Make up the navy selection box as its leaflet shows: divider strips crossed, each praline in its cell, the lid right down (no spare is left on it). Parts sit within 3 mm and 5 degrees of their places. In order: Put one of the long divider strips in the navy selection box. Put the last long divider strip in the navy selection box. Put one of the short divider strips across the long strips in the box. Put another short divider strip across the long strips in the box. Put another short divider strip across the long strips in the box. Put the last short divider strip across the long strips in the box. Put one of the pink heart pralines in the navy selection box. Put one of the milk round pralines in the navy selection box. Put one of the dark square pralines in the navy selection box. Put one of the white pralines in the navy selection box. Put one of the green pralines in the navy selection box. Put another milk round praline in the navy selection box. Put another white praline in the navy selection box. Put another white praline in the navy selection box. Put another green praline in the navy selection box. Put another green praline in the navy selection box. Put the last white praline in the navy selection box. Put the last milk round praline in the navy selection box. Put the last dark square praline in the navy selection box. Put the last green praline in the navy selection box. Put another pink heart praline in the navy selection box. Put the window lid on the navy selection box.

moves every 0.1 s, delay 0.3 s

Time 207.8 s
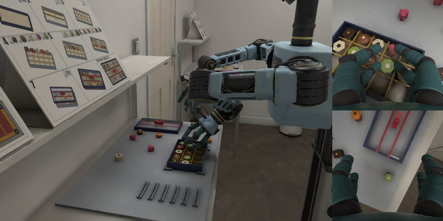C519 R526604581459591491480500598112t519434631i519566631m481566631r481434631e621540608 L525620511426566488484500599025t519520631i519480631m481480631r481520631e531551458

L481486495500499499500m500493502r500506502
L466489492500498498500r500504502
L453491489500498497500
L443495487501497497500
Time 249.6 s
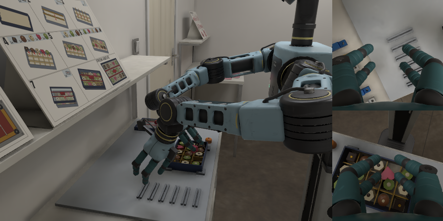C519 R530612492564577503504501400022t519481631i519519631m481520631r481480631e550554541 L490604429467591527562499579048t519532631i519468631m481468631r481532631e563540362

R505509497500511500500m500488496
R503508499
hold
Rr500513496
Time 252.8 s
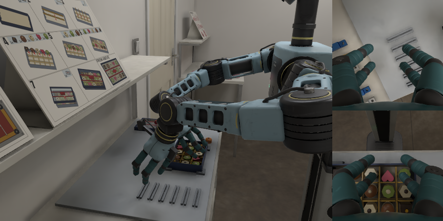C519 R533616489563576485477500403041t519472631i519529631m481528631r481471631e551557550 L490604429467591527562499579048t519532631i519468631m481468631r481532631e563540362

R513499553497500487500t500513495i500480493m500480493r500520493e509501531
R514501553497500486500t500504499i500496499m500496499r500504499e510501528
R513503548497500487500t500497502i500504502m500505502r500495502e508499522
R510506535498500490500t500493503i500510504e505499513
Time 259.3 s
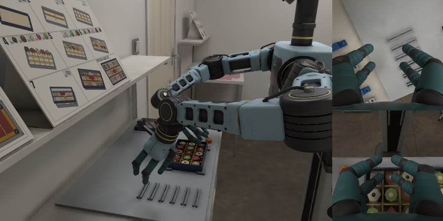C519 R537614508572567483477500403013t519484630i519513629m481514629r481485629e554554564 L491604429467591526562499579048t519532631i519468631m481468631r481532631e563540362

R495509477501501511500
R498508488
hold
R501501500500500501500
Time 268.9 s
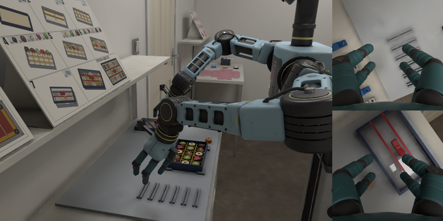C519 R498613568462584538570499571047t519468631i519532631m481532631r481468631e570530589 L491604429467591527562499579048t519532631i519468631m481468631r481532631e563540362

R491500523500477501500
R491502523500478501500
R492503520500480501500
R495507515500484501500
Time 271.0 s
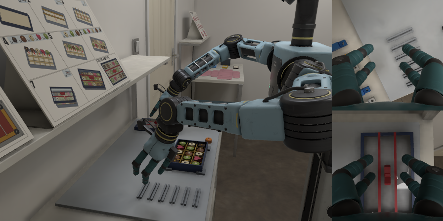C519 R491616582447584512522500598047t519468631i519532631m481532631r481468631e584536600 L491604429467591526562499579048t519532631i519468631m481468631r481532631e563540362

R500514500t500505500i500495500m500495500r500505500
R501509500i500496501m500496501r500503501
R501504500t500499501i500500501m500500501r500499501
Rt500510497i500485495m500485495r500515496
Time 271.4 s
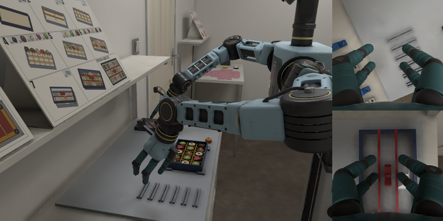C519 R491620582447584512522500597031t519476630i519523630m481523630r481477630e583537599 L491604429467591526562499579048t519532631i519468631m481468631r481532631e563540362

Rt500501500i500499500m500499500r500501500
Rt500507498i500490497m500491497r500509497
Rt500497501i500507502m500507502r500494502
Rt500503501i500499502m500499502r500501502
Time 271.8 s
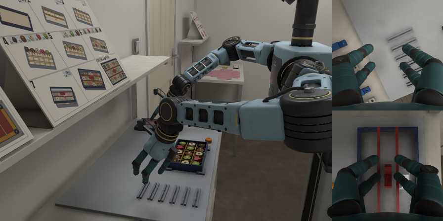C519 R490622582447584512522500598019t519481630i519516629m481516629r481483629e583538599 L491604429467591526562499579048t519532631i519468631m481468631r481532631e563540362

R501500500i500500502
Rr500503501
Rt500504500i500496500m500495500r500505500
R501500500t500505500i500496500r500505500
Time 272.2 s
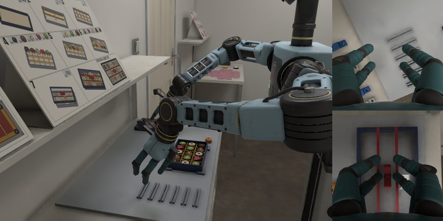C519 R490622582447584512522500598019t519482631i519517631m481517631r481482631e583538599 L491604429467591526562499579048t519532631i519468631m481468631r481532631e563540362

Rt500501500i500497499m500497499r500503499
Rt500506497i500488495m500487494r500513494
Rt500512494i500480490m500478489r500522489
R501499500t500512494i500481490m500477488r500523488
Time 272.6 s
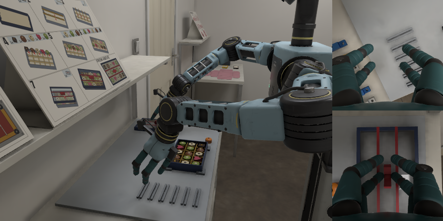C519 R490622582447584512522500598009t519487631i519512631m481514631r481486632e583538599 L491604429467591526562499579048t519532631i519468631m481468631r481532631e563540362

R501492500i500488493
R502485499t500502499i500497498m500486494r500514494
R504475493500496500500t500495502i500507503m500496499r500504499
R507471485501491500500t500494502i500508503m500497499r500503499
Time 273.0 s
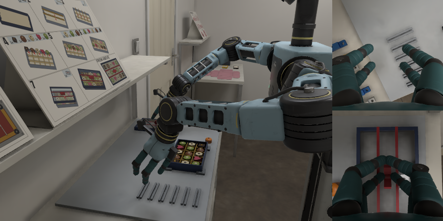C519 R490622582447584512522500598000t519492628i519503627m481513630r481487630e583538599 L491604429467591526562499579048t519532631i519468631m481468631r481532631e563540362

R511474473500485500500
R514481465500481500500t500503498i500495497m500487494r500513494
R515489460500479500500t500512494i500482490m500477488r500523488
R516494459500478500500t500518491i500474484m500469481r500531481
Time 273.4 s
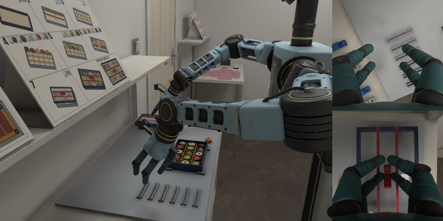C519 R492614579446584509516500599005t519487630i519509629m481514631r481486631e585536600 L491604429467591526562499579048t519532631i519468631m481468631r481532631e563540362

R516497458500477500500t500515493m500468481r500531481
R517499458500477499500t500508496i500488493m500476487r500524487
R517500458500477500500t500501500i500497499m500485494r500515494
R517500458499477500500t500494502i500507502m500495498r500505498
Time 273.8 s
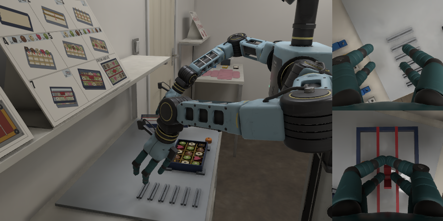C519 R497610565446584496492500600000t519492627i519503626m481512630r481487630e588534602 L491604429467591526562499579048t519532631i519468631m481468631r481532631e563540362

R517500459499477500500t500493503i500509503m500497499r500503499e493496496
R517499459499477500500
R517499459500477500500t500505498i500494497m500485494r500515494
R517500459500477499500t500516492i500479488m500473485r500527485
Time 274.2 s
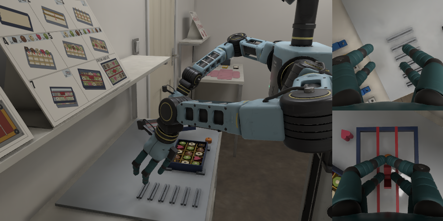C519 R502610550449584482466499594000t519489628i519505627m481513631r481486630e588534602 L491604429467591526562499579048t519532631i519468631m481468631r481532631e563540362

R517500458500477499500t500520489i500473482m500467479r500533479
R518500458499477500500t500514493i500480487r500532480
R518500459499478500500t500507496i500488493m500475486r500525486
R518499459499478500500t500501500i500497499m500484493r500516493
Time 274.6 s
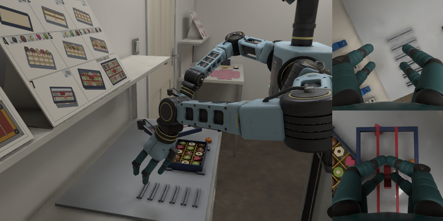C519 R508610536456584469442499581000t519492627i519503625m481512630r481487630e585532600 L491604429467591526562499579048t519532631i519468631m481468631r481532631e563540362

R518499459500477500500t500494503i500507503m500493498r500507498
R518499459500477500500t500492503i500511504m500497499r500503499e481499487
R518500460499477500500i500509503r500503499e481500486
R518500460499478500500t500505498i500494497m500484493r500516493
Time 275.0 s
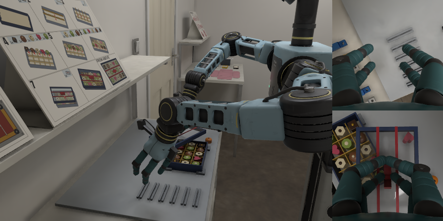C519 R514610522466584458422500563000t519491627i519503626m481513630r481487630e580532597 L491604429467591526562499579048t519532631i519468631m481468631r481532631e563540362

R517501463499479500500t500516492i500478487m500472484r500528484
R516502467500481500500t500520490i500472483m500467479r500533480
R512504475500486500500t500514492i500480487
R509507483500490500500t500507496i500489494m500475486r500525486
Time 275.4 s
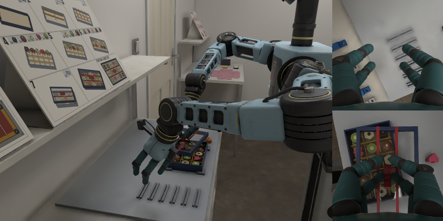C519 R520610507478584450408500540003t519488629i519508627m481513631r481487630e573532592 L491604429467591526562499579048t519532631i519468631m481468631r481532631e563540362

R505505491t500501499i500498499m500483492r500516492
Rt500494502i500507503m500493497r500507497
Rt500492503i500511504m500497499r500503499
Ri500510504
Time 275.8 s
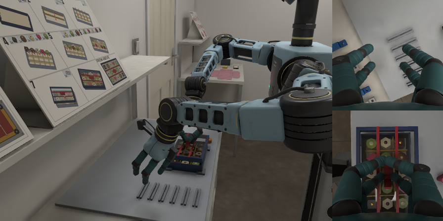C519 R523612499487584448403500524000t519492627i519502625m481512630r481487630e568534587 L490604429467591526562499579048t519532631i519468631m481468631r481532631e563540362

Rt500505498i500494497m500484493r500516493
Rt500516493i500478488m500472485r500528485
Rt500520490i500472483m500467479r500533480
R501500501t500514493i500480487
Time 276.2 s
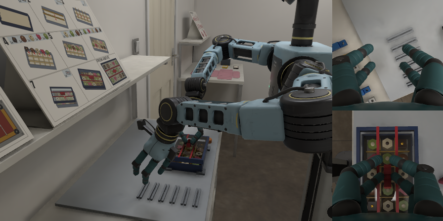C519 R524612498487584447403500523011t519484630i519511628m481513631r481486631e568535587 L491604429467591526562499579048t519532631i519468631m481468631r481532631e563540362

Rt500507497i500490494m500475486r500525487
Rt500501500i500499500m500483493r500516493
Rt500494502i500508503m500493497r500507497
Rt500492503i500512505m500497499r500503499
Ri500510504
Rt500505498i500494497m500484493r500516493
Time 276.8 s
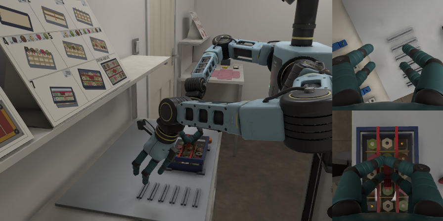C519 R524613498487584447403500524000t519491627i519502625m481512630r481487630e568535587 L491604429467591526562499579048t519532631i519468631m481468631r481532631e563540362

Rt500517492i500477487m500472484r500528484
Rt500520490i500472482m500467479r500533479
Ri500480487
Rt500506497i500490494m500475487r500524487
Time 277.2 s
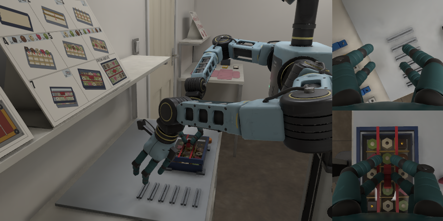C519 R524613498487584447403500524010t519485629i519511629m481513631r481486631e568535587 L491604429467591526562499579048t519532631i519468631m481468631r481532631e563540362

Rt500500501i500499500m500484493r500515494
Rt500494503i500508504m500494498r500506498
R501501500t500492503i500511504m500497499r500503499
R502504500i500510504
R502506501t500504498i500495498m500485494r500515494
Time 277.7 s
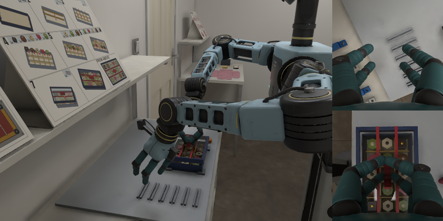C519 R524613498487584447403500524000t519491628i519503625m481513630r481487630e568535587 L491604429467591526562499579048t519532631i519468631m481468631r481532631e563540362

R502506501t500516493i500479488m500473485r500527485
R501506501t500520490i500472482m500467479r500533480
R501506500i500479486
R501507500t500508496i500488493m500474485r500526485
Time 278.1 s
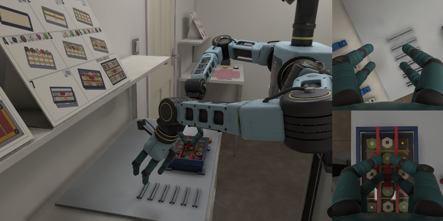C519 R524614498487584447403500524005t519487629i519509628m481513631r481487630e567536587 L491604429467591526562499579048t519532631i519468631m481468631r481532631e563540362

R501506501t500501500i500497499m500483492r500517492
R501506501t500495503i500506503m500492497r500508497
R501506501t500491503i500511504m500497499r500503499
Ri500510504
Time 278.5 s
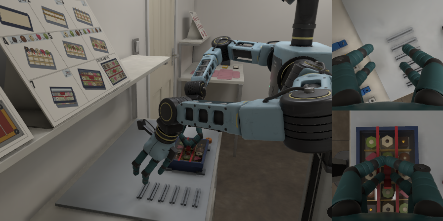C519 R524616498487584447403500523000t519492627i519503625m481512630r481487630e567537586 L491604429467591526562499579048t519532631i519468631m481468631r481532631e563540362

Rt500503498i500496498m500485494r500515494
Rt500516493i500479489m500473485r500527486
Rt500521490i500472483m500467479r500533480
Rt500515493i500479487
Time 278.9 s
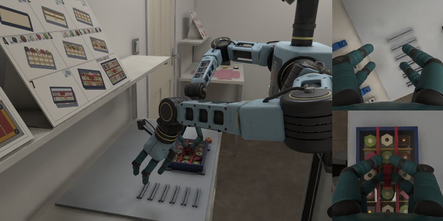C519 R524618498487584447403500523011t519484630i519511629m481513631r481486631e567538586 L491604429467591526562499579048t519532631i519468631m481468631r481532631e563540362

Rt500508497i500488493m500474486r500526486
Rt500501500i500497499m500483492r500517492
Rt500495502i500506503m500492497r500508497
Rt500492503i500511504m500497499r500503499
hold
Rt500502499i500498499m500488495r500512495
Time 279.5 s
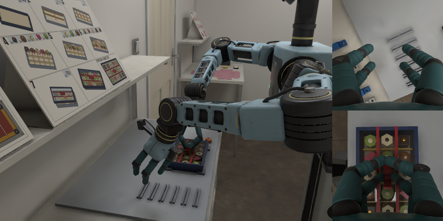C519 R524618498487584447403500524000t519491628i519503626m481512630r481487630e567538586 L491604429467591527562499579048t519532631i519468631m481468631r481532631e563540362

Rt500514493i500482490m500475487r500524487
Rt500521489i500472482m500467479r500533479
Rt500515492i500478486r500533480
Rt500509496i500486492m500472484r500528485
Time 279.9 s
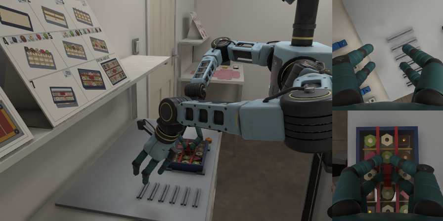C519 R524618498487584447403500524006t519487629i519509628m481513630r481487630e567538586 L491604429467591527562499579048t519532631i519468631m481468631r481532631e563540362

Rt500502499i500495498m500481491r500519491
Rt500496502i500504502m500490496r500510496
Rt500492503i500511504m500497499r500503499
Rt500493503i500510504
Rt500500501i500501500m500490496r500510496
Rt500512495i500483492m500477489r500523489
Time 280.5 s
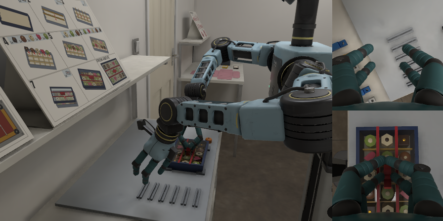C519 R524618498487584447403500524000t519490628i519504626m481513630r481487630e567538586 L491604429467591527562499579048t519532631i519468631m481468631r481532631e563540362

Rt500521489i500472482m500467479r500533480
Rt500517491i500476485m500467480
Rt500510495i500485491m500472484r500528484
Rt500503498i500494497m500480490r500520490
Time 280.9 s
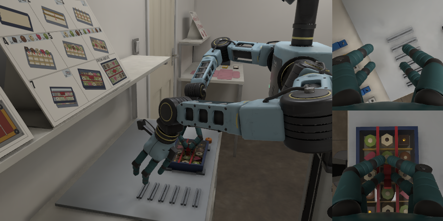C519 R524618498487584447403500524000t519491627i519503625m481512630r481487630e567538586 L491604429467591527562499579048t519532631i519468631m481468631r481532631e563540362

Rt500497502i500503502m500489496r500511496
Rt500492503i500511504m500497499r500503499
Ri500511504
Rt500499500i500501500m500490496r500510496
Rt500512495i500484492m500477489r500523489
Rt500520489i500472482m500467479r500533479
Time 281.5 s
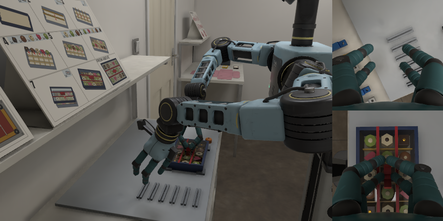C519 R524618498487584447403500524004t519487629i519507627m481513630r481486630e567538586 L491604429467591527562499579048t519532631i519468631m481468631r481532631e563540362

Rt500517491i500477485r500533480
Rt500510495i500486491m500471483r500528484
Rt500503499i500495497m500480490r500520490
Rt500497502i500504502m500489496r500511496
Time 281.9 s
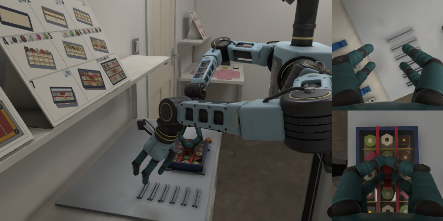C519 R524618498487584447403500524000t519492627i519502624m481512630r481487630e567538586 L491604429467591527562499579048t519532631i519468631m481468631r481532631e563540362

Rt500492503i500511505m500497499r500503499
Rm500497499
Rt500499500i500501501m500490496r500510496
Rt500512494i500484491m500477488r500523488
Rt500512495i500484492m500478489r500522490
Rt500496500i500502500m500494496r500506496
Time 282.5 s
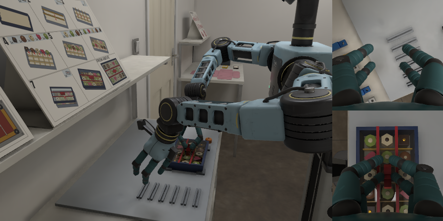C519 R524618498487584448403500524010t519485630i519511628m481513631r481486630e567538586 L491604429467591527562499579048t519532631i519468631m481468631r481532631e563540362

Rt500478505i500526506m500514501r500486501
R501499501t500474504i500534506m500523501r500478501
Rt500478502m500525501r500475501
R501498500t500489500i500516501m500522500r500478500
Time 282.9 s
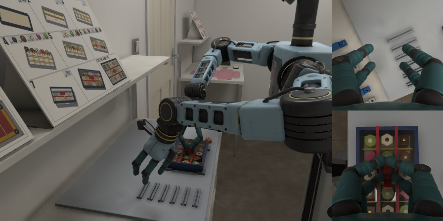C519 R524618498487584448403500524000t519489627i519505626m481513630r481486630e567538586 L491604429467591527562499579048t519532631i519468631m481468631r481532631e563540362

Rt500496500i500506500r500484499
Rm500502500r500496500
Rm500497500r500503500
Rt500501500i500499500m500495501r500506501
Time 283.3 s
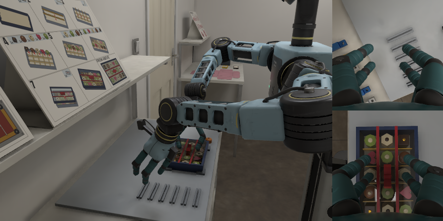C519 R524618498487584447403500524055t519464631i519535631m481538631r481462631e567538586 L490604429467591526562499579048t519532631i519468631m481468631r481532631e563540362

hold
hold
R502493502500500499500m500499500
R502484503
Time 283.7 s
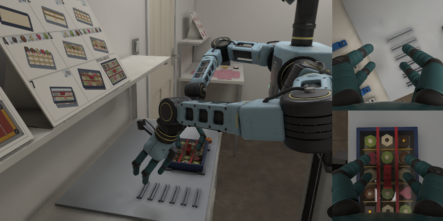C519 R524618498487584447403500523056t519464631i519536631m481537631r481462631e567538586 L491604429467591527562499579048t519532631i519468631m481468631r481532631e563540362

R503472507
R504464513
R507460525
R510460537e536486528
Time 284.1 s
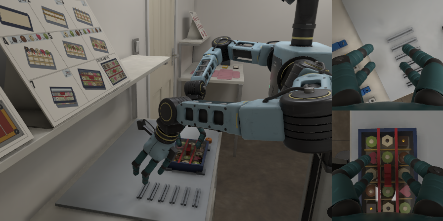C519 R524615499488584448403501524055t519464631i519535631m481535631r481464631e567537587 L490604429467591527562499579048t519532631i519468631m481468631r481532631e563540362

R513466549e545492531
R515474554e550498531
R515483555e550504527
R513490551e546506522
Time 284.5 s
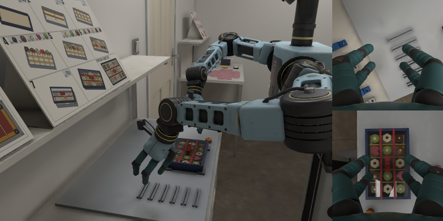C519 R526602508487584448403500524055t519464631i519535631m481535631r481464631e575532594 L490604429467591527562499579048t519532631i519468631m481468631r481532631e563540362

R511495543e535506514
R509498533
R506500520
hold
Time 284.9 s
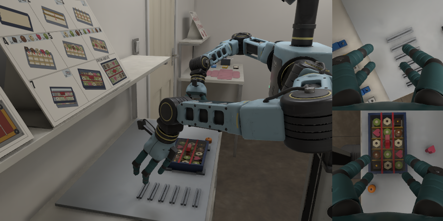C519 R530596526487584447403500524055t519464631i519535631m481535631r481464631e592532603 L491604429467591527562499579048t519532631i519468631m481468631r481532631e563540362

hold
R501500500500500500500
hold
hold
